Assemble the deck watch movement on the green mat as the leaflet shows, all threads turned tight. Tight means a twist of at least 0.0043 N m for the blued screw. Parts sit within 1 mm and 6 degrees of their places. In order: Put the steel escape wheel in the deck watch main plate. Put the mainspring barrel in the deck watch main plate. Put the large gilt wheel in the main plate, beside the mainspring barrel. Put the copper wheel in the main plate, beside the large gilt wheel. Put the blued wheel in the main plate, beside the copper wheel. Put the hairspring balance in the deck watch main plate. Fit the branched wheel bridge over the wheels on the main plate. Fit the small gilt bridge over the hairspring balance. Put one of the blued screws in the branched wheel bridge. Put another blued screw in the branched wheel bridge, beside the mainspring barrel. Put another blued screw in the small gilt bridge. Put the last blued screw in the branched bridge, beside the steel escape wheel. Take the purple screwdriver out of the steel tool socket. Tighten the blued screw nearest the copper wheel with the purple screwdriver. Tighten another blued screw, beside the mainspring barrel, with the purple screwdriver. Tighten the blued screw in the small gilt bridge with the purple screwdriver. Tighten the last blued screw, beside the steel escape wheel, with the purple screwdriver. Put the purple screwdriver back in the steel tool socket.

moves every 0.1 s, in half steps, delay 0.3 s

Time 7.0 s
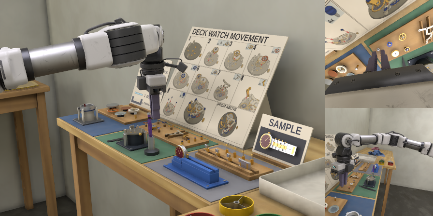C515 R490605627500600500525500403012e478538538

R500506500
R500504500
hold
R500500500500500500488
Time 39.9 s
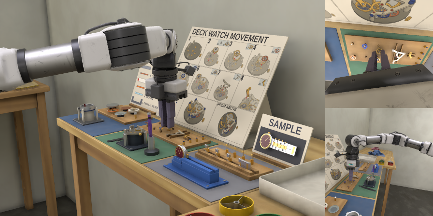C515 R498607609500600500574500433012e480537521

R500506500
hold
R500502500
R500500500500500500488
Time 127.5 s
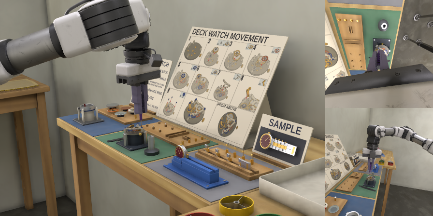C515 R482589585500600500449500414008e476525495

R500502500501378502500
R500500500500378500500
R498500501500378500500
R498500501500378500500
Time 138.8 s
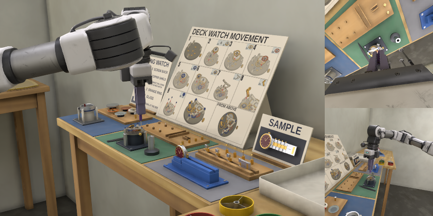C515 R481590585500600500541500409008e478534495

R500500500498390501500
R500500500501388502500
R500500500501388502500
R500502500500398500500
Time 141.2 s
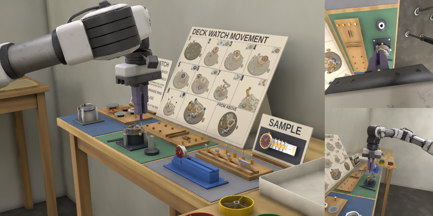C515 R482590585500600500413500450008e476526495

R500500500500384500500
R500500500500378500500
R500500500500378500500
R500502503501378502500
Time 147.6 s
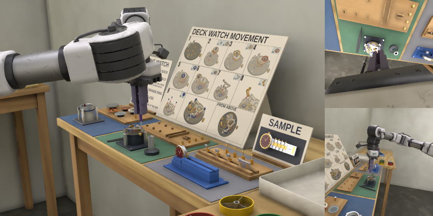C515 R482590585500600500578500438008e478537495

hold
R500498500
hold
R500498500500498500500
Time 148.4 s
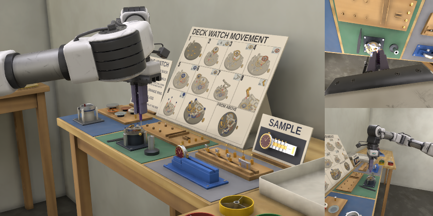C515 R482589586500600500579500439008e478537495

R490498528500420500500
R491502524502428499500
R493504519502442499500
R495506512500460500500
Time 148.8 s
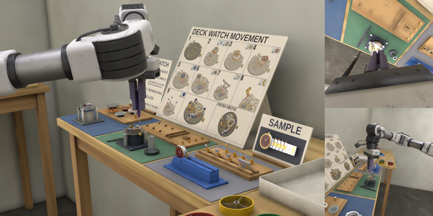C515 R480588590500600500599500483008e479538501

R498504507500478500500
hold
hold
hold
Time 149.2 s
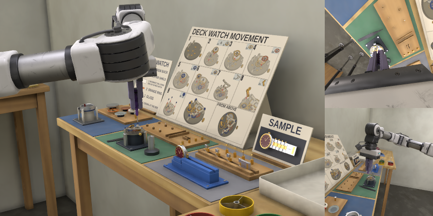C515 R478588594500600500598500521008e480539503

R499502498
R499506498502500499500
R500508500
R502508499500508500500e501512502
R502506499500550500500
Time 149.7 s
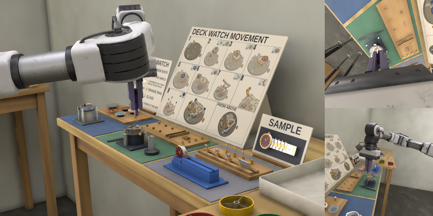C515 R478589594501600501598499522008e480539503

R502506499500596500500
R502506499500618500500
R502506499500622500500
R502504499500624500500
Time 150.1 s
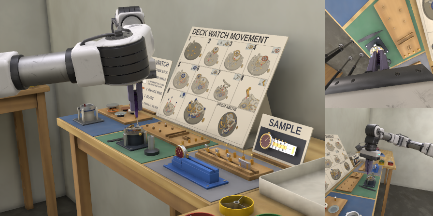C515 R478589594501600502600499498008e480539503

R502504499501624502500e498492501
R502504499501624502500
R502504499501624502500
R500504500500622500500
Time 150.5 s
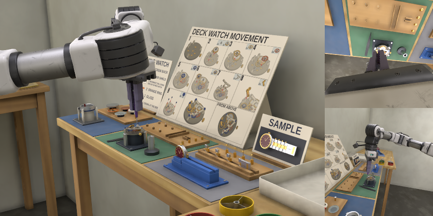C515 R478589594501600501561500421008e480536502

R500504500500622500500e497482500
R500504500501624502500
R502504499501616502500
R502500499498574501500
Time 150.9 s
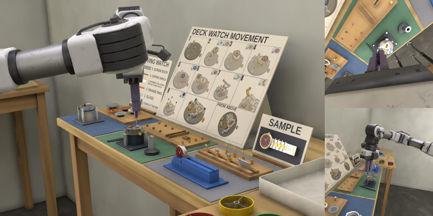C515 R478589594502600502477502403008e479533502

R500498500498520501500
R500496500500456500500e503514500
R500498500500406500500
R500500500499384498500
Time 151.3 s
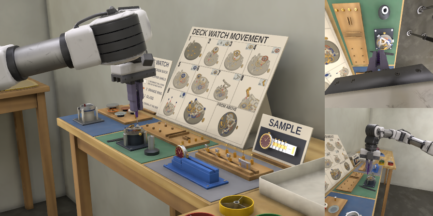C515 R479590594501600501423501437008e478530502

R501500502499380498500
R500500500499378498500
R500500500499378498500
R498500501499378498500
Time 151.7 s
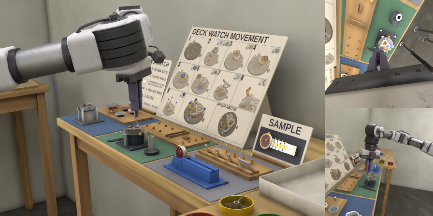C515 R479589594501600501479502402008e479534502

R498500501499378498500
R500500500497378500500
R500500500497378500500e503518503
R500500500500378500500
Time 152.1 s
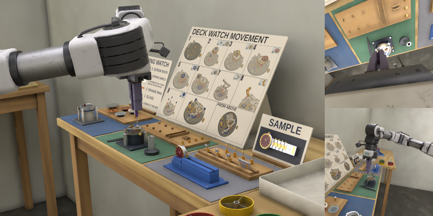C515 R479589594501600501563500422008e480537503

R499502498500378500500
R499500498499378498500
R500500500499386498500
R500504500497428500500
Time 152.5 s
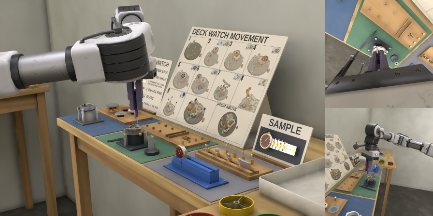C515 R479589594501600502600499501008e480540503

R500508500498482501500
R500506500501546502500
R500506500503596500500e500502500
R501506502501618502500
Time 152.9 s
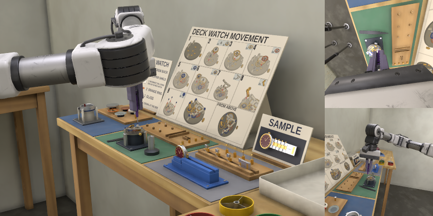C515 R478589594501600501579498561008e480541503

R501506502501624502500
R501506502500624500500
R500506500502624499500
R502506499502624499500
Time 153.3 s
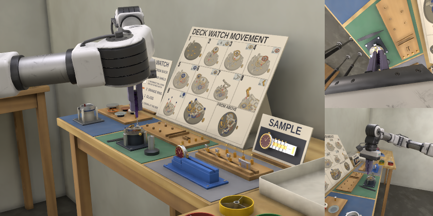C515 R478589594501600501600499499008e480540503

R502506499501624502500e499494498
R503504500501626502500
R502504499500626500500
R502504499500624500500
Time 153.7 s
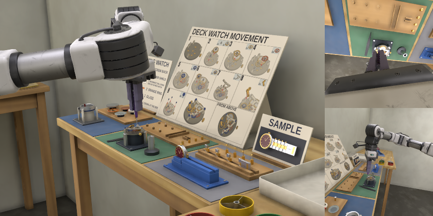C515 R478589594501600502562500422008e480537503

R502504499501624502500e499492498
R502504499501624502500
R500504500501616502500
R500500500500576500500
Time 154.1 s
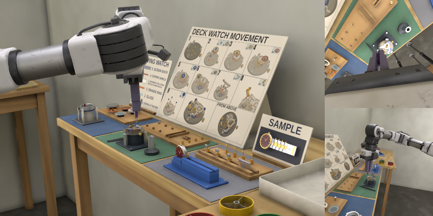C515 R479590594501600501477502403008e479534502

R500496500
hold
R499496498
hold
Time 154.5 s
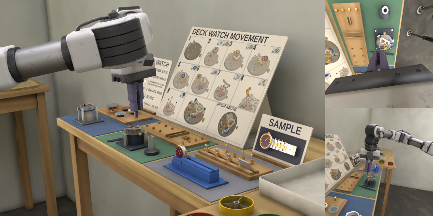C515 R479589594501600501422502437008e479531502

R500500500
R500500500500494500500
R500502500500454500500
R500502500499412498500
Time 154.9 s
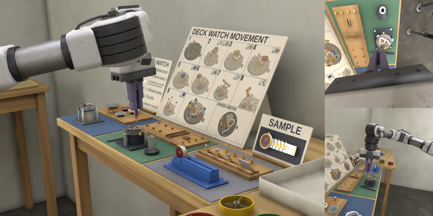C515 R478589594501600501422502438008e479531502

R500502500499392498500
R500500500499388498500
R500500500497386500500e504524502
R500500500497386500500
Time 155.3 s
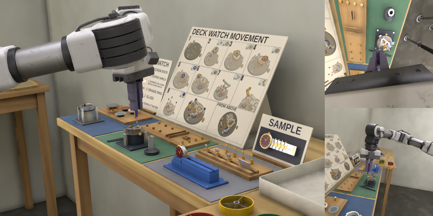C515 R479589594502600501455502411008e479533502

R501500502500386500500
R500500500500386500500
R500500500499386498500
R498502501499386498500
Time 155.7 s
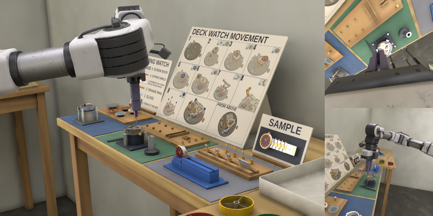C515 R479589594501600501536500407008e480537503

R498502501497386500500
R500500500497386500500
R500498500500388500500
R500500500500388500500
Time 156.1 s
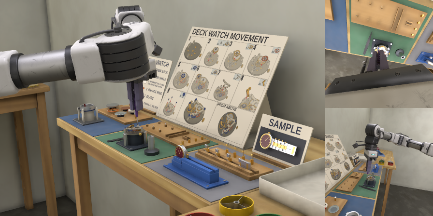C515 R478589594501600501593499464008e480539503

R499500498499386498500e501516502
R500502500499394498500
R500504500498432501500
R500506500498482501500
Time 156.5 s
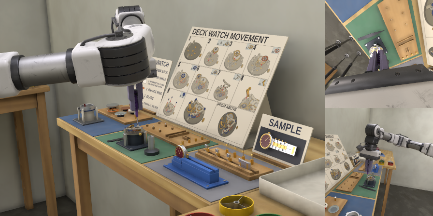C515 R478589594501600501589498545008e480542503

R500506500500546500500
R500506500500596500500
R500506500501618502500
R500506500501624502500e499496493
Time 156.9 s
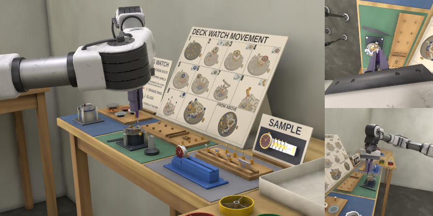C515 R478589594501600501569498573008e480542503

R502506499503624500500
R500506500500624500500
R500506500500624500500e500492503
R502506499500624500500
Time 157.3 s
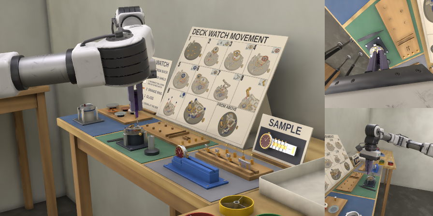C515 R478589594501600502600499497008e480541503

R502504499501624502500
R502504499501626502500
R502504499501626502500
R499504498500624500500e499492498
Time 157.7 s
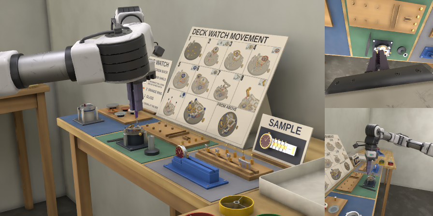C515 R478589594501600502561500420008e480538503

R499504498500624500500
R500504500501624502500
R500504500501624502500
R500504500501616502500
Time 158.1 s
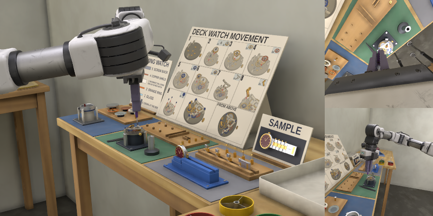C515 R479590594502600502475502403008e479535502

R500500500500576500500
R500498500500522500500
R500496500500456500500
R500498500498406501500e504522502
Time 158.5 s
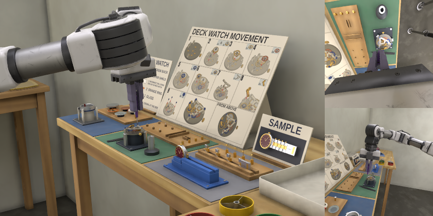C515 R478590594501600502412502453008e479531502

R500500500497384500500
R500500500499380498500
R500500500499378498500
R500500500499378498500
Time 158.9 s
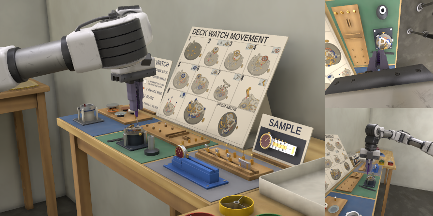C515 R479589594501600501437501422008e479534503

R500500500499378498500
R500500500500378500500
R500500500498378501500
R500502500497378500500e503518503
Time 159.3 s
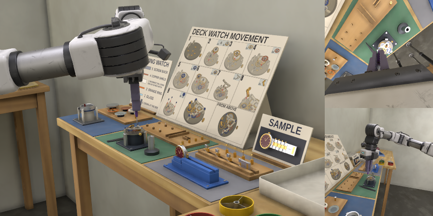C515 R479589594502600501521501402008e480537503

R498502501499378498500
R498500501499378498500
R500498500499378498500
R500500500500386500500
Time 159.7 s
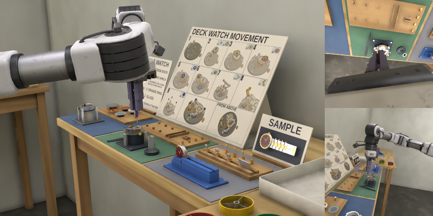C515 R478589594501600501590499456008e480540503

R500504500498428501500
R500508500498482501500
R500506500500546500500e500506497
R500506500503594500500
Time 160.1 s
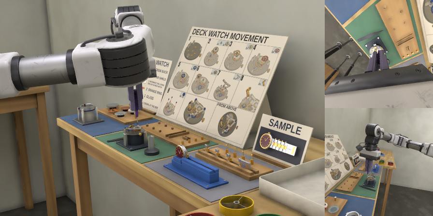C515 R478589594501600502593498537008e480542503

R500506500501618502500
R500506500501624502500
R500506500500624500500e500494500
R500506500500624500500
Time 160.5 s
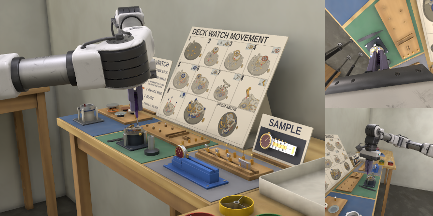C515 R478589594501600502600499497008e480541503

R502506499501624502500
R502504499501624502500
R502504499501624502500
R500504500500626500500e498490501
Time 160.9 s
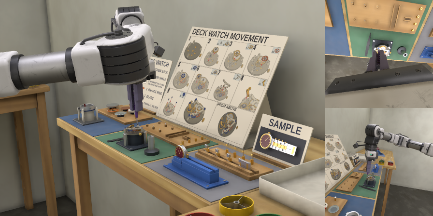C515 R478590594502600501560500420008e480539503

R500504500500626500500
R500504500501624502500
R500504500501624502500
R500504500501616502500
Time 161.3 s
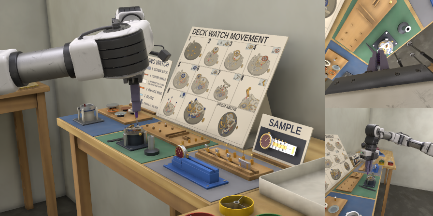C515 R479590594501600501475502403008e480536503

R500500500500574500500
R500496500500530500500
hold
hold
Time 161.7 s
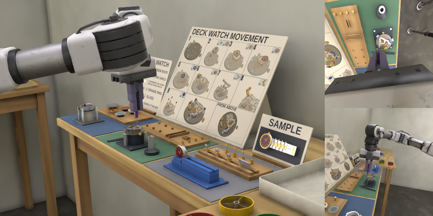C515 R479590594501600502412502453008e479532502

hold
R500500500500456500500e503514500
R500500500499410498500
R500502500499392498500
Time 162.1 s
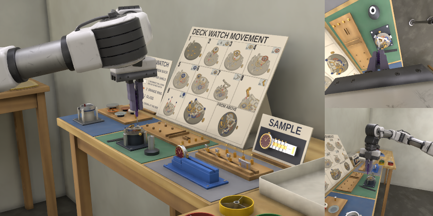C515 R479589594501600501409502459008e479532502

R499502498497390500500
R500500500497390500500
R501500502500392500500
R500500500500392500500e503522500
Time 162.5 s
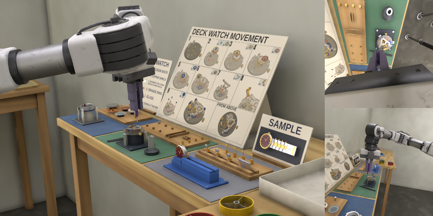C515 R478589594501600501450502414008e479535502

R500500500499390498500
R498500501499390498500
R500500500499390498500
R500500500500390500500
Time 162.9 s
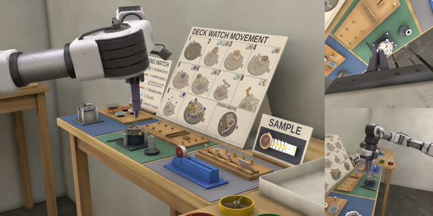C515 R479589594501600501527501404008e480539503

R500500500500390500500
R500500500499392498500
R499500498499392498500
R499500498497390500500
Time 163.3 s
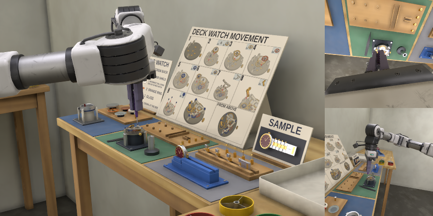C515 R478589594501600502589500454008e480541503

R500502500497398500500e501514502
R500504500500436500500
R500508500500484500500
R500506500500546500500
